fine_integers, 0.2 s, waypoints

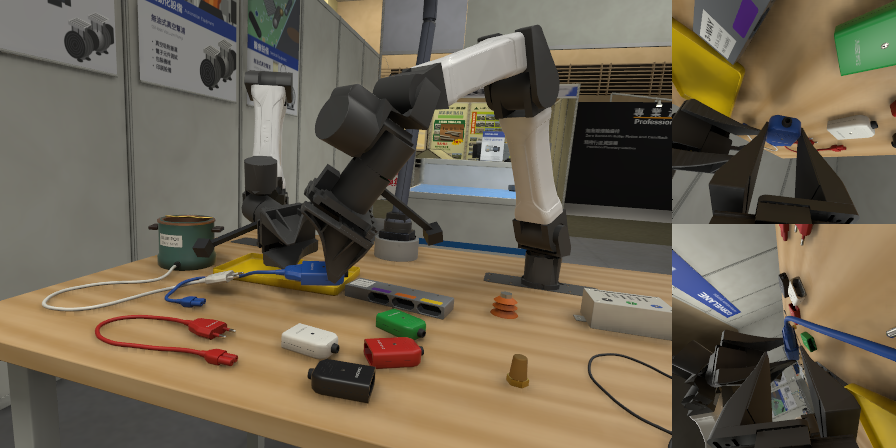R 404 -54 81, 47 86 -20, -22 -10 -97, 41. L 405 24 73, 6 -57 -82, 88 41 -22, 39. Camera 928 248 233, -90 -39 -17, -40 91 4
40375,-5444,8136,-16878,5654,-2562,4116,40451,2427,7350,13774,23219,-6804,3926

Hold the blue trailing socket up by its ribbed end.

40552,-5190,7903,-16880,5649,-2560,4116,40420,2470,7742,13704,23477,-7261,2926
